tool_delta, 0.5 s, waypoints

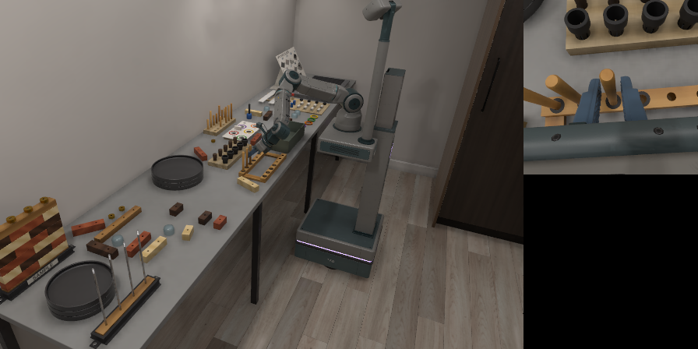R -30 898 1786, -65 71 28, 40 0 92, 22. Base. Camera 980, 2 50 87, 100 -3 0

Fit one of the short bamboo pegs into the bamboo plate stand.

R560531443 B500500500
